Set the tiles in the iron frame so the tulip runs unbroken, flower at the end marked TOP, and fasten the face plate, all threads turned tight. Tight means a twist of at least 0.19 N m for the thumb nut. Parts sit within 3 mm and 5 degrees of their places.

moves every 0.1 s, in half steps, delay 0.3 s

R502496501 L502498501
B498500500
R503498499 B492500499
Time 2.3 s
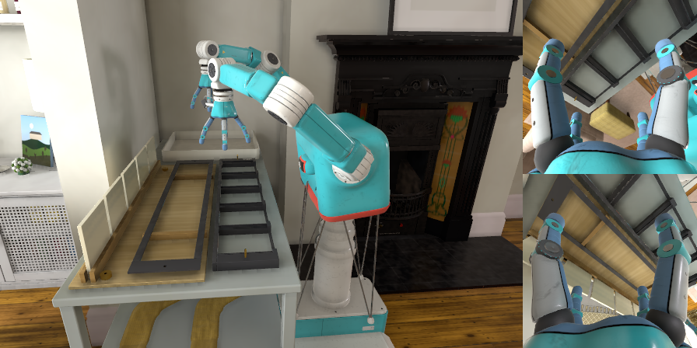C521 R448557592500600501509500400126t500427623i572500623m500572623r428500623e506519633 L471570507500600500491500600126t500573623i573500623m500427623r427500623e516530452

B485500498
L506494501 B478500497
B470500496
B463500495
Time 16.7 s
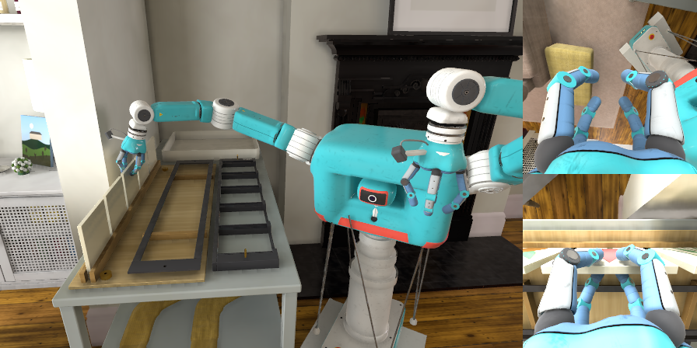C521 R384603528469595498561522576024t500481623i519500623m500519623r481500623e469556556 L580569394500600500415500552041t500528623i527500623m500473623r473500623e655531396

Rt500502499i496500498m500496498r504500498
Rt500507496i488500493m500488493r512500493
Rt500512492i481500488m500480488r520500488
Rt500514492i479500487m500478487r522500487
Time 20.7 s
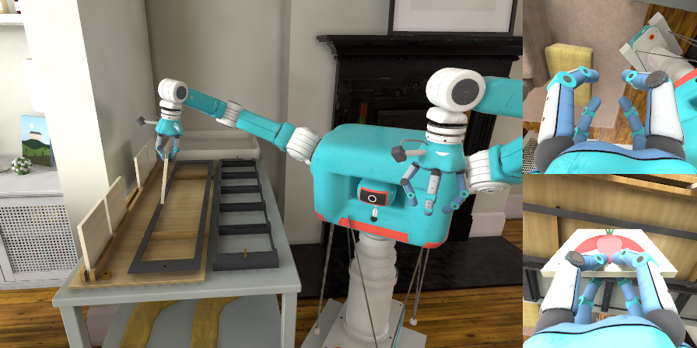C521 R424585511485599492549514586011t500488621i512500622m500513622r488500622e474559568 L580569394500600500415500552041t500528623i527500623m500473623r473500623e655531396

R594492410490474478500e494478469
R594492410490474478500e495476467
R594490410488474477500e496474463
R592494409488474477500
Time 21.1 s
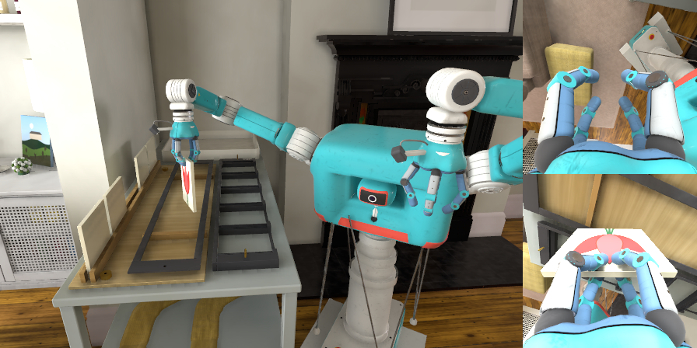C521 R444584492505599487533511594011t500488621i512500622m500513622r488500622e472554561 L580569394500600500415500552041t500528623i527500623m500473623r473500623e655531396

R590492409485476478500
R592492409484476478500
R592492409483476479500
R590492409483476479500t500524482i463501466m500461460r538501461e498484449
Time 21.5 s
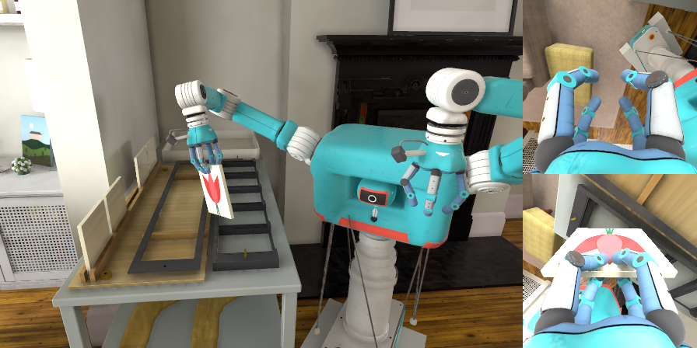C521 R465583473524595481517515597011t500488621i512500622m500513622r488500622e471547551 L580569394500600500415500552041t500528623i527500623m500473623r473500623e655531396

R591492407481476479500e500486445
R591492407478478480500e499494443
R590494409478478480500e499504443
R590494409478480480500e499508438
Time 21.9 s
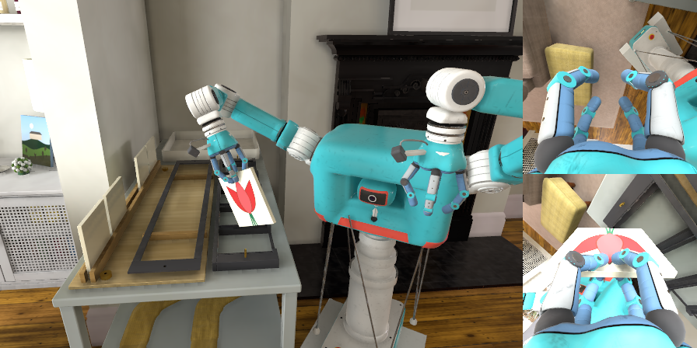C521 R485581453542588477502525597011t500488621i512500622m500513622r488500622e471542537 L580569394500600500415500552041t500528623i527500623m500473623r473500623e655531396

R590492409478480480500e499514436 L503500497499498502500
R590492409476480481500e502518435 L508490492498486505500
R591492407474482480500e504524432 L515480485497470512500
R591492407474484480500e507528429 L523464477494452519500
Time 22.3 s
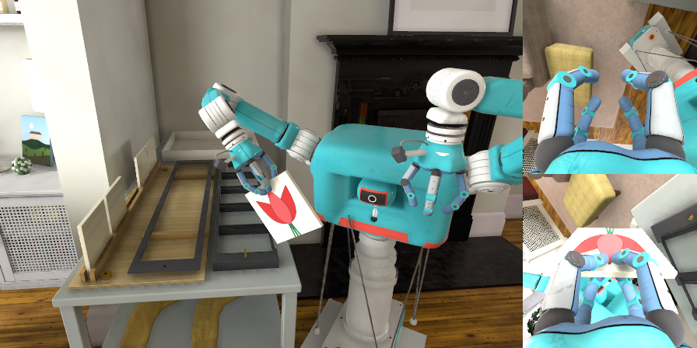C521 R505580434558577473491539592011t500488621i512500622m500513622r488500622e472540521 L580569394500600500415500552041t500528623i527500623m500473623r473500623e655531396

R590492409474484480500e509536430 L529454473493436525500
R590492409472484479500t500524483i463501467r538501461e512544427 L535448470495428531500
R589492406471486481500i463501467r538501461 L534446467498426534500
R591494407471486481500i463501466m500461459r538501460 L530454467503430534500
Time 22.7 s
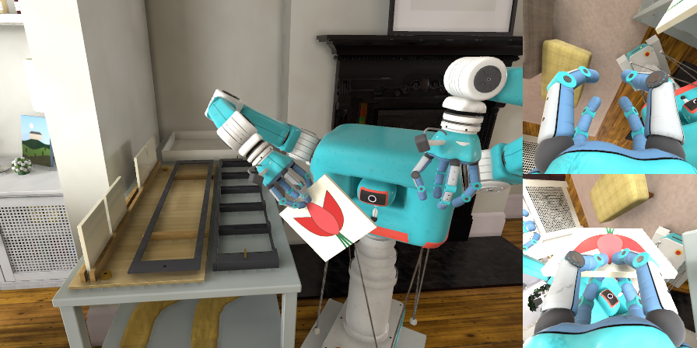C521 R526579415572563471485556582011t500488621i512500622m500513622r488500622e475542502 L583563390490599495404492527041t500528623i527500623m500473623r473500623e661529397

R590494409469488480500i463501466r538501460 L523466468503438532500
R585494411471490481500i463501466r538501460 L512490473504454526500
R578494416473490482500i463501466r538501460 L501514477504470517500
R563496431479492484500i463501466r538501460 L495530482503484508500
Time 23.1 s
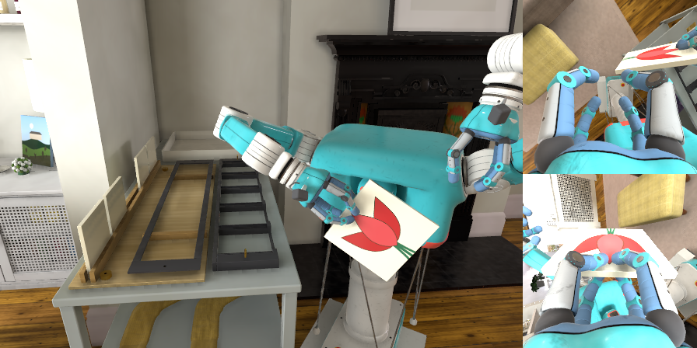C521 R546577396583546469485573567011t500488621i512500622m500513622r488500622e483551482 L589552383471594484409468475041t500528623i527500623m500473623r473500623e674528401

R546498450485496489500i463502467r538501461e525530472 L490532489501494503500
R523498473490500493500i463502467r538501461e502514495 L493520495e476488500
R508498491495500496500i463502467r538501461
Ri463502467r538501461
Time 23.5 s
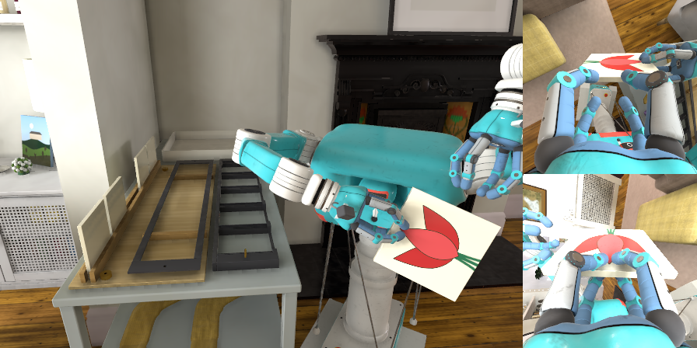C521 R562576380590531469489584553011t500488621i512500622m500513622r488500622e496563465 L589554379465591479420459457041t500528623i527500623m500473623r473500623e679530401

Ri463502467r538501461
Ri463502467r538501461
Rt500524483i463502467r538502460
R499498497499500497500i463502467r538502460
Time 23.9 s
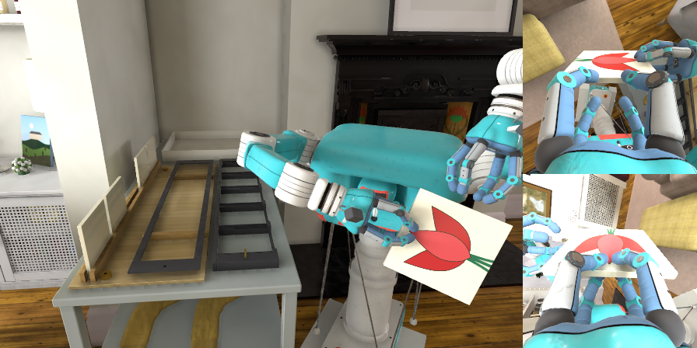C521 R564576378590528468491586550011t500488621i512500622m500513622r488500622e500564463 L588556379465591479419459457041t500528623i527500623m500473623r473500623e679530401

Ri463502467r538502460
R499500497i463502467r538502460
Ri463502467r538502460
Ri463502467r538502460
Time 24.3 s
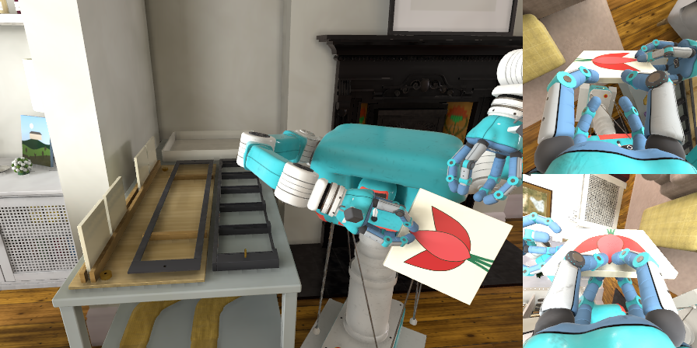C521 R564576378591528468491586550011t500488621i512500622m500513622r488500622e500564463 L588556379465591479419459457041t500528623i527500623m500473623r473500623e679530401

Ri463502467m500461458r538502460
Ri463502467r538502460 B500500499
Ri463502467r538502460 B500500495
Ri463502467m500461459r538502460 B499500488
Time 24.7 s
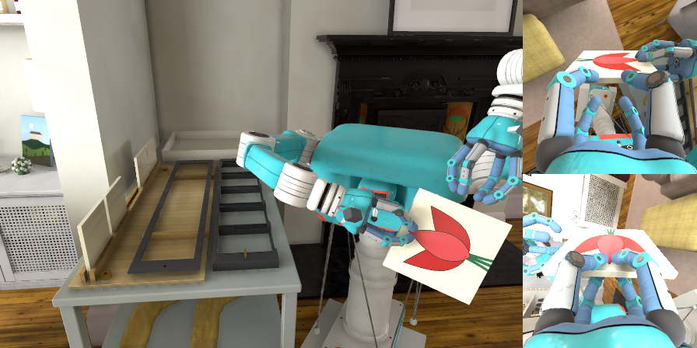C521 R563576378591528468491586550011t500488621i512500622m500513622r488500622e499564463 L588556379465591479419459457041t500528623i527500623m500473623r473500623e679530401

Ri463502467r538502460 B499500479
R500500500i463502467m500461458r538502460 L501502503 B499499473
R500500500t500523483i463502467r538502460 B498498469
Ri463502467r538502460 B497497464
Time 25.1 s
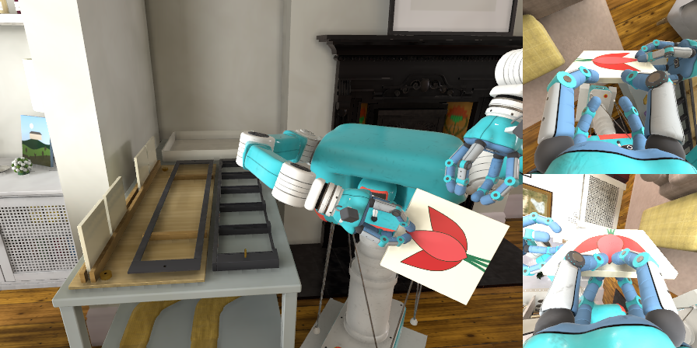C521 R562576379590528467492586551011t500488621i512500622m500513622r488500622e499564464 L586556379464591480419459458041t500528623i527500623m500473623r473500623e678530400

Ri463502467r538502459 B497496459
Ri463502467r538502459 L500502500 B496494453
R499500497i463502467r538502459 B495493447
Ri463502468r538502460 B495491441
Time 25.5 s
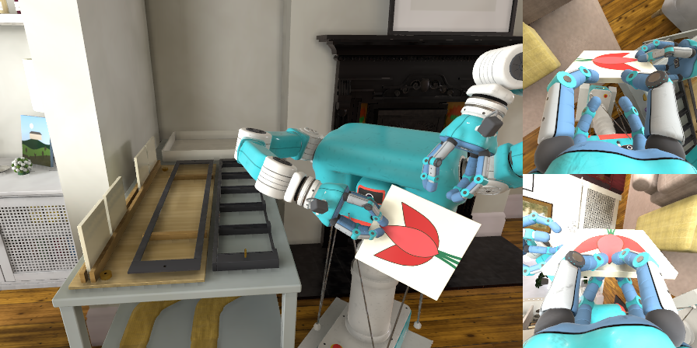C521 R551576384586528458497586551011t500488621i512500622m500513622r488500622e497564474 L576556382463591483415459466041t500528623i527500623m500473623r473500623e669530394

Ri464502467r538502459 L501502498 B495489435
R499500497i464502468r538502460 B494487429
Ri464502468r538502460 B494484425
R501500498i464502468r538502460 L502502501 B493482420
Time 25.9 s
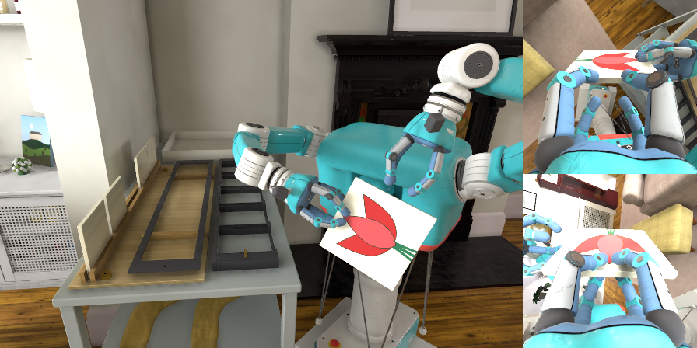C521 R536576394579528446504586551011t500488621i512500622m500513622r488500622e495564489 L560556388461591489411459479041t500528623i527500623m500473623r473500623e655530387

R497502497t500523484i464502468r538502460 B492479417
Ri464502467m500461457r538502459 B492476411
R498498499499502497500i464502468m500461458r538502460 B493473410
R499502497i464502468r538502459 B493470412
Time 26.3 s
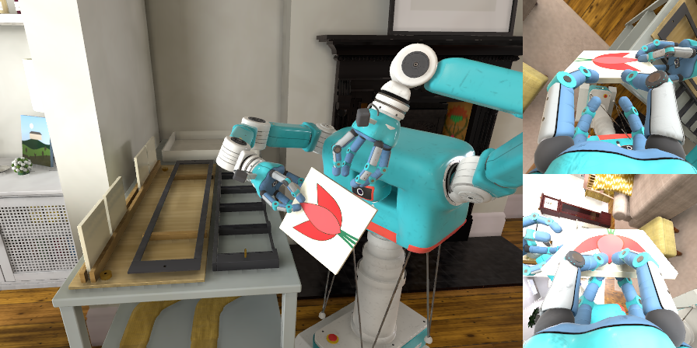C521 R517576409567528432514586549011t500488621i512500622m500513622r488500622e496564511 L539556399459591497409459497041t500528623i527500623m500473623r473500623e634530379

Ri464502468r538502459 L501502498 B492466415
Ri464503468r538502459 B492463418
Ri464503468r538502459 B491460412
R495498502i464503468r538502459 B492456414
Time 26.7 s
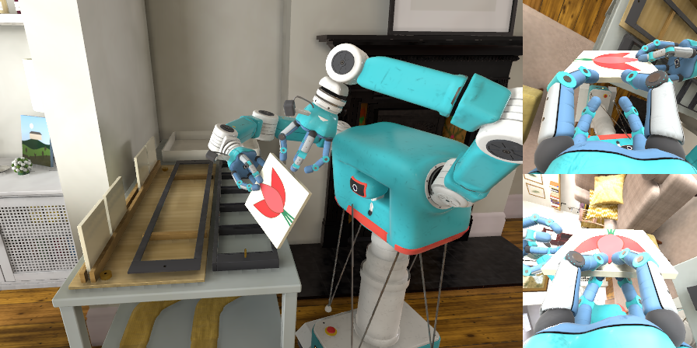C521 R497576435547528416527586543011t500488621i512500622m500513622r488500622e503564539 L516556419460591507411459521041t500528623i527500623m500473623r473500623e602530376

Ri464503468m500461457r538502459 B492453418
Ri464503468r538502459 B492449425
Ri464503468r538502459 B492444435
R510498487500498500500i464503468r538502459 B491443413
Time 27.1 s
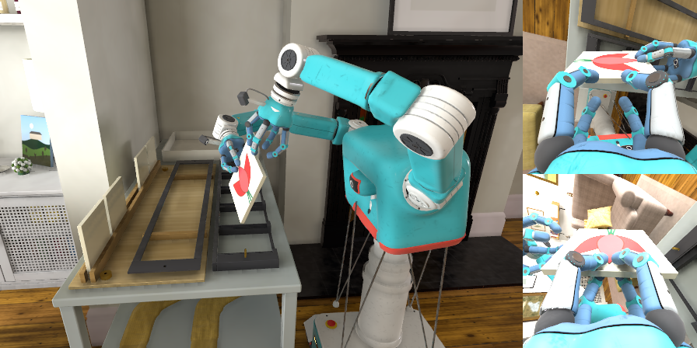C521 R483576467522528406538586534011t500488621i512500622m500513622r488500622e517564563 L496556447463591518420459544041t500528623i527500623m500473623r473500623e570530381

Ri464503468r538502459 B493442395
R492504508i464503468r538502459 L497504507500502500500 B496440395
Ri464503468r538502459 B499438399
Ri464503468r538502459 B503434422
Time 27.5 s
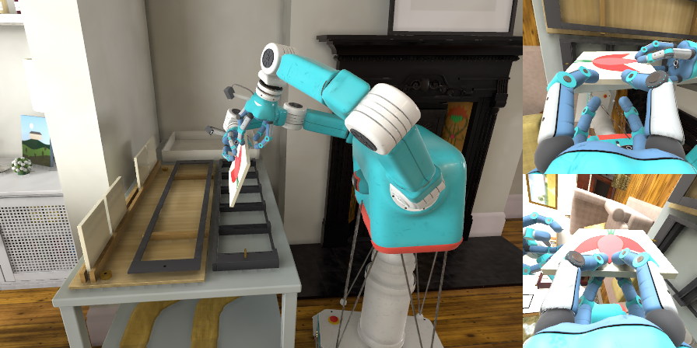C521 R482575487507528404543586528011t500488621i512500622m500513622r488500622e531564578 L491556465467591524429459557041t500528623i527500623m500473623r473500623e550530389

Ri464503468r538502459 B506430453
R497500486i464503468r538502459 L497502486 B504427464
Ri464503468r538502459 B502425467
Ri464503468r538502458 B501423466
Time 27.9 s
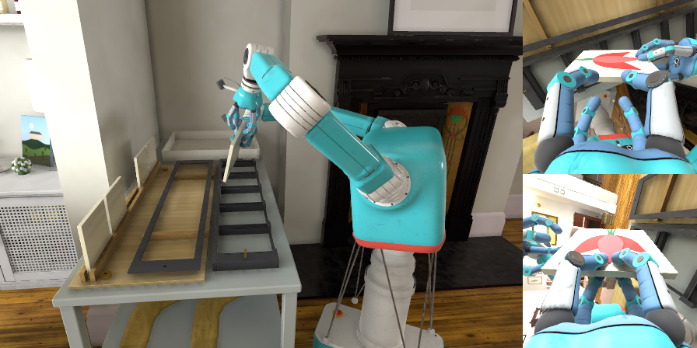C521 R481576529476528407550586513011t500488621i512500622m500513622r488500622e558564599 L484556504476591533450459577041t500528623i527500623m500473623r473500623e517530413

Ri464503468r538502458 L502500495 B500422457
Ri464503468r538502458 B501420461
Ri464503469r538502459 B503418475
Rt500522485i464503469r538502459 L496502494500498500500 B502416487
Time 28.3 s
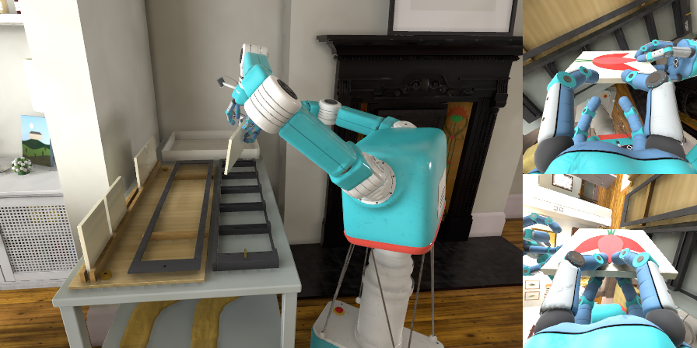C521 R485576544464528411551586506011t500488621i512500622m500513622r488500622e570564604 L484556520481591537461459582041t500528623i527500623m500473623r473500623e504530426

Ri464503469r538502459 L501500492 B501414495
R502496490i464503469r538502459 B501413495
Ri464503468r538502458 B499414484
Ri464503468r538502458 B500413489
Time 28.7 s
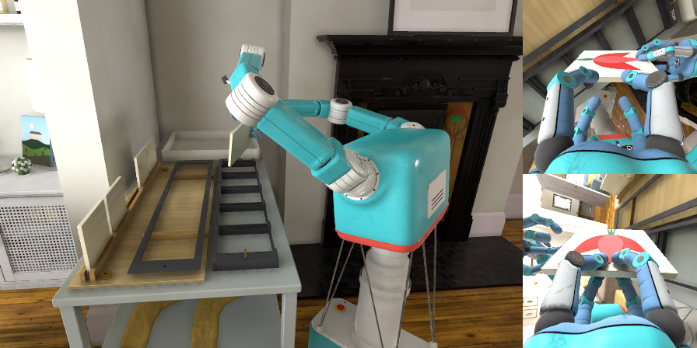C521 R488576560454528416552586500011t500488621i512500622m500513622r488500622e583564609 L485556535485591538470460586041t500528623i527500623m500473623r473500623e492530442

Ri464503469r538502459
Ri464503469r538502459
Ri464503469r538502459
Ri464503469r538502459
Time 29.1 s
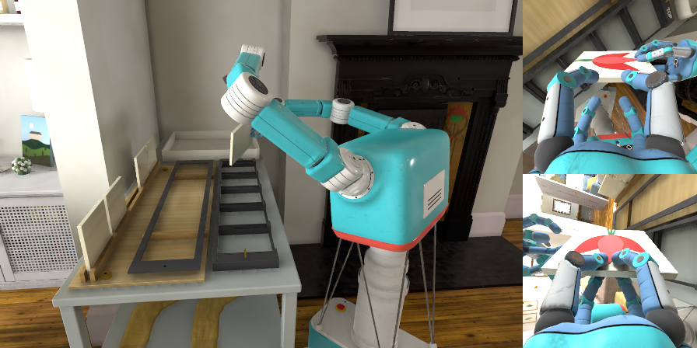C521 R490577566450528418552585497011t500488621i512500622m500513622r488500622e587564611 L485557542488591539475459588041t500528623i527500623m500473623r473500623e490530446

Ri464503469r538502459
Ri464503469r538502459
R467526525i464503469r538502459
R487514525i464503469r538502459
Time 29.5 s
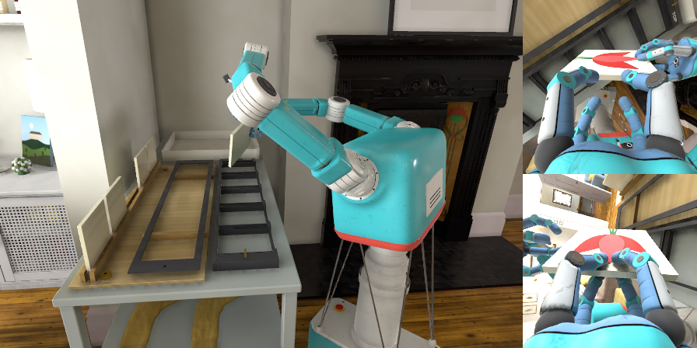C521 R491574555456528415550586502011t500488621i512500622m500513622r488500622e583562612 L488554530483591539469458585041t500528623i527500623m500473623r473500623e495529438

R516490479501498503500i464503469r538502459
Ri464503469r538502459
R538486499498502504500i464503469r538502459 L537488495500500504500 B500500499
R497514507i464503469r538502459 B502500492
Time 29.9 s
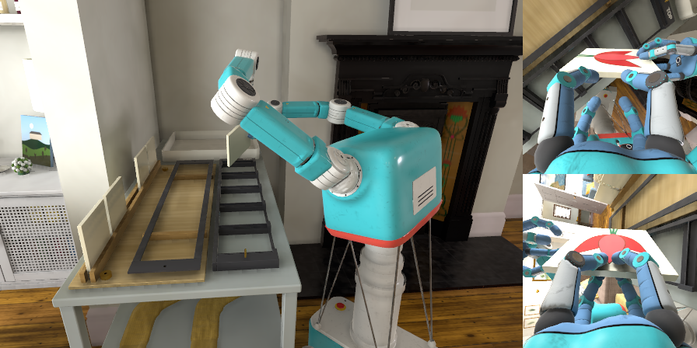C521 R486580571450528418554584496011t500488621i512500622m500513622r488500622e592564614 L481560547490592537474461588041t500528623i527500623m500473623r473500623e491529450

Ri464503469r538502459 B507500476
R482512501i464503469r538502459 B512499462
R506502507i464503469r538502459 L504502506 B515500457
Ri464503469r538502459 L524484484 B517500441
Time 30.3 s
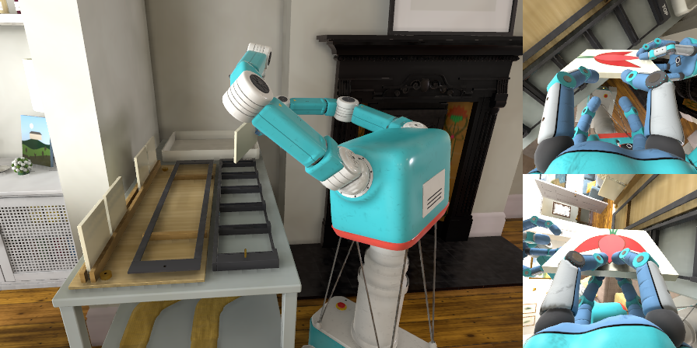C521 R494576570448528419552586497011t500488621i512500622m500513622r488500622e593563616 L488556545487591539476459588041t500528623i527500623m500473623r473500623e491529449

R522486490i464503469r538502459 B518500424
R504502506i464503469r538502459 L505502504 B516500410
Ri464503469m501461456r538502459 L493506497 B518501405
R501492477i464503469r538502459 B528497402
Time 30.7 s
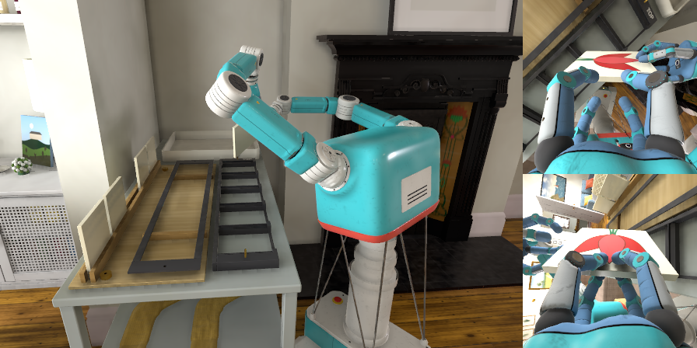C521 R496576590440528425551586491011t500488621i512500622m500513622r488500622e600562624 L488556567492591540485459590041t500528623i527500623m500473623r473500623e482529468

Ri464503469r538502459 L504500502500502500500 B538492403
Ri464503469r538502459 L493518541 B527498428
Ri464503469r538502459 B522495451
R506486487i464503469m501461456r538502459 L509488489 B517491480
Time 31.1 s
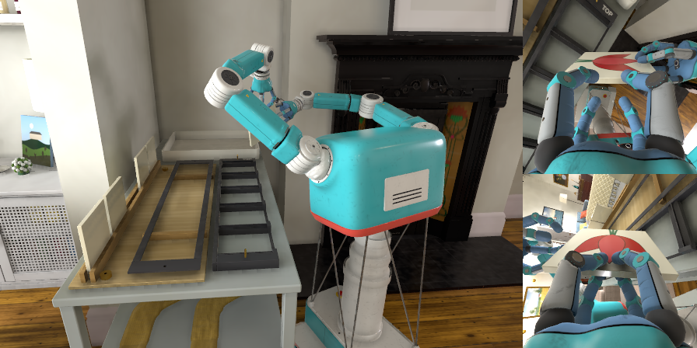C521 R516575620423528443546586479011t500488621i512500622m500512622r488500622e623562629 L503555599502591542509458590041t500528623i527500623m500473623r473500623e472529506

Ri464503469m501461456r538502459 B513489489
R494502499i464503469m501461456r538502459 L491504500500498500500 B508488495
R502496496i464503469m501461456r538502459 L500498496 B502487504
Ri464503469m501461456r538502459
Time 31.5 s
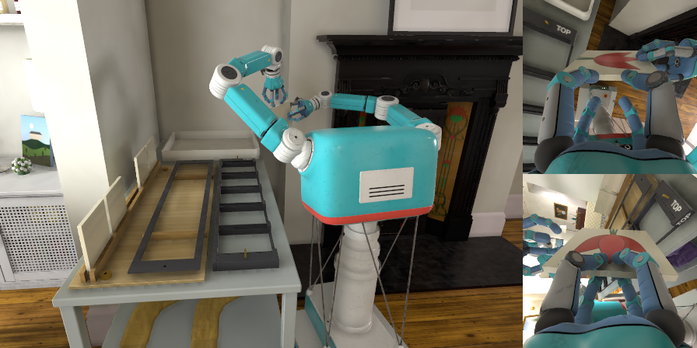C521 R533577645413528459542585469011t500488621i512500622m500512622r488500622e643564630 L515557628510591539527459587041t500528623i527500623m500473623r473500623e469528547

Ri464503469m501461456r538502459
Ri464503469m501461456r538502459
R503496499i464503469m501461456r538502459
Ri464503469m501461456r538502459
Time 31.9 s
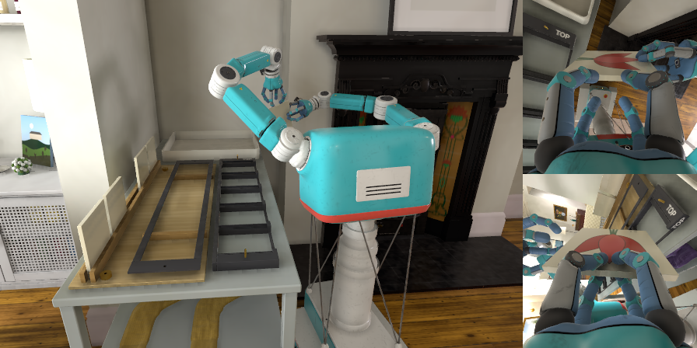C521 R532577647413528459542585469011t500488621i512500622m500512622r488500622e643564632 L514557630510591539527459587041t500528623i527500623m500473623r473500623e468528551

Ri464503469m501461456r538502459
Ri464503469m501461456r538502459
Ri464503469m501461456r538502459
Ri464503470m501461456r538502459
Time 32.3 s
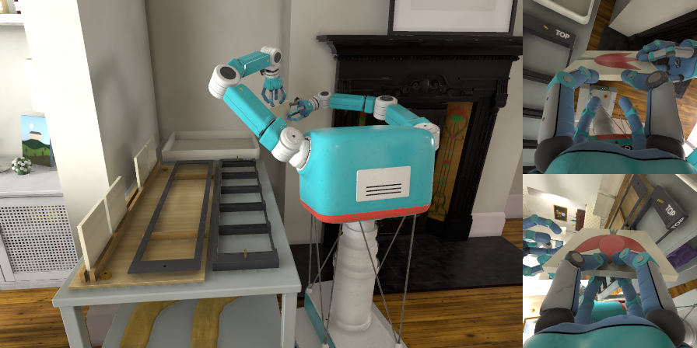C521 R532578648413528460542585469011t500488621i512500622m500512622r488500622e643564632 L515558630510591539527460587041t500528623i527500623m500473623r473500623e468529551

Ri464503470m501461456r538502459 B500500500
Ri464503470m501461456r538502459 L500506500502502496500
Ri464503470m501461456r538502459 L499518506502502490500
Ri464503470m501461456r538502459 L500526509500502489500
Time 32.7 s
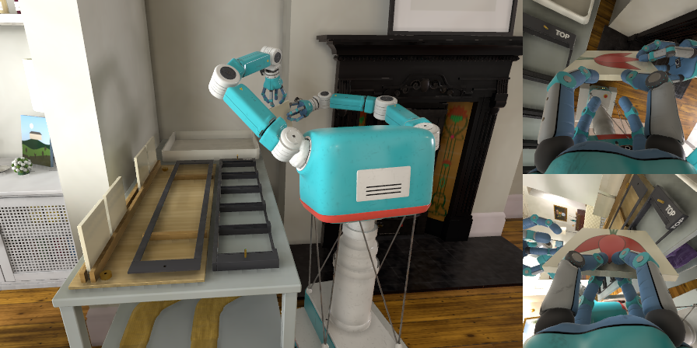C521 R532577648413528460542585469011t500488621i512500622m500512622r488500622e643564632 L515558630510591539527460587041t500528623i527500623m500473623r473500623e468529551

R502496495i464503470m501461456r538503459 L505532513500502491500t500498500i499500500m500501500r501500500
R503496497i464503470m501461456r538503459 L507532514501502494500t500495500i496500500m500504500r504500500
Ri464503470m501461456r538503459 L507526510t500495500
Ri464503470m501461456r538503459 L503514503t500495500i496500500m500504500r504500500
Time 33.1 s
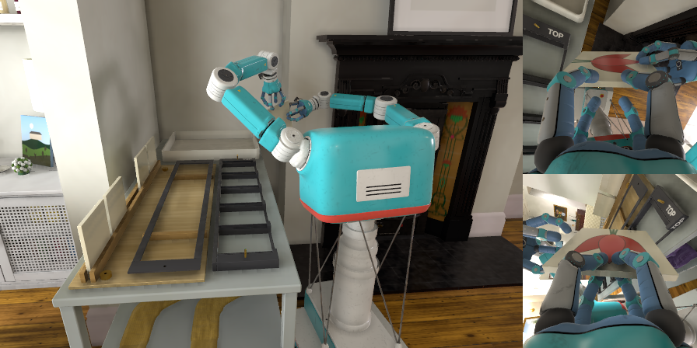C521 R532577648413528459542585469011t500488621i512500622m500512622r488500622e642564632 L515563632516590539526458587041t500528623i527500623m500473623r473500623e466531551

Ri464503470m501461456r538503459 Lt500495500i496500500m500505500r505500500
Ri464503470m501461456r538503459 Lt500495500i496500500
R502496496i464503470m501461456r538503459 L502496496t500495500i495500500m500505500r505500500
Ri464503469m501461455r538503458 Lt500495500i495500500m500505500r505500500
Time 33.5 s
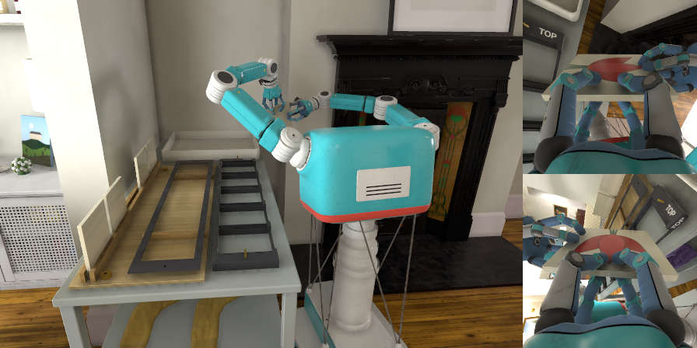C521 R532578648413528459542585469011t500488621i512500622m500512622r488500622e643564632 L516568634518590539525457587031t500522623i523500623m500477623r477500623e465533553

Ri464503469m501461455r538503458 Lt500494500i495500500m500505500r505500500
Ri464503469m501461455r538503458 Lt500500499i495500500m500505500r505500500
Ri464503470m501461456r538503459 Lt500501499i495500500m500505500r505500500
Ri464503470m501461456r538503459 Li497500500m500505500r505500500
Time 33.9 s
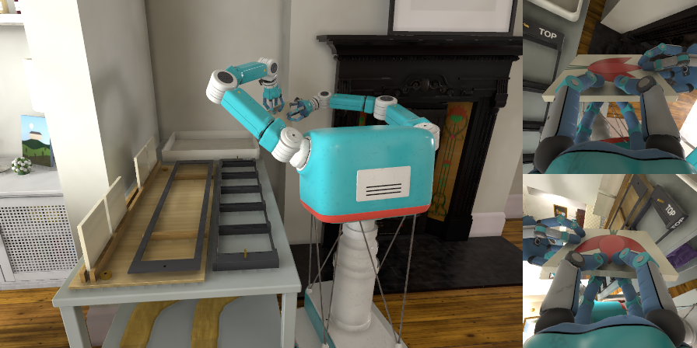C521 R532578648413528459542585469011t500488621i512500622m500512622r488500622e643564632 L516568634518590540525457587020t500516624i518500623m500482623r482500623e465533553

Ri464503470m501461456r538503459 Lt500498499i497500499m500503499r503500499
Ri464503470m501461456r538503459 Lt500485492i479500487m500520487r520500487
Ri464503470m501461456r538503459 Lt500474483i465500471m500534471r534500471
Ri464503469m501461455r538503458 L502496496t500474482i464500469m500535470r535500470
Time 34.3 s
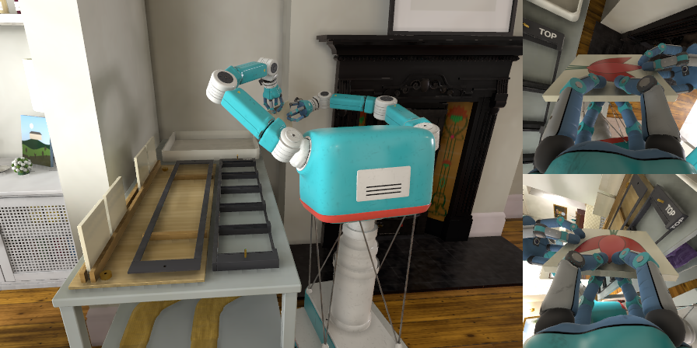C521 R533578648413528459542585469011t500488621i512500622m500512622r488500622e643564632 L516568634518590540525457587017t500517623i516500624m500486624r486500624e465533553

Ri464503469m501461455r538503458 L502492495t500480487i469500476m500529477r529500477
Ri464503469m501461455r538503458 L503490493
Ri464503469m501461455r538503458 Lt500478485i466500473m500532474r532500474
Ri464503469m501461455r538503458 Lt500475482i463500468m500535469r535500469
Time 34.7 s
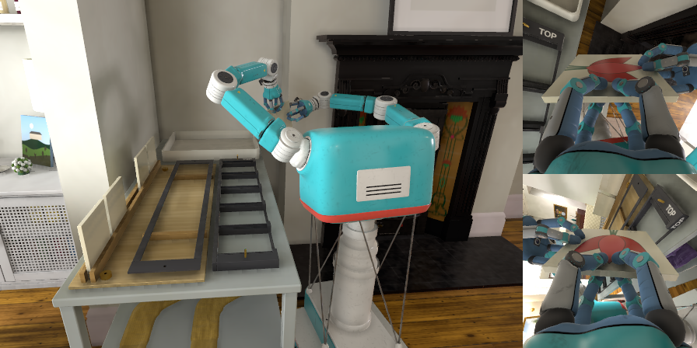C521 R532578648413528459542585469011t500488621i512500622m500512622r488500622e642564632 L516568634518590539525457587011t500513622i513500622m500488622r489500622e465533553

Ri464503469m501461455r538503458 Lt500473479i461500463m500538464r537500464
Ri464503469m501461455r538503458 Li460500462m500538463r538500463
R501498498501502498500t500515491i474502483m501469474r529502476
R501500498499502497500t500504498i493501497m500491495r508501496 L501492494
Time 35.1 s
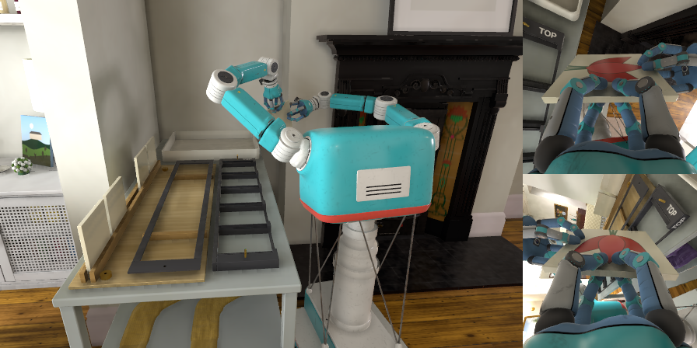C521 R533577647413528459542586469011t500488621i512500622m500512622r488500622e643564632 L516567634518590539525457587011t500513622i513500622m500488622r489500622e465533553

Rt500499500i501500500m500501500r499500500
R502500496t500498500i502500500m500503500r498500500
R505498498t500497500i503500500m500503500r498500499
R514494502502500501500t500495500i506500500m500506500r494500499
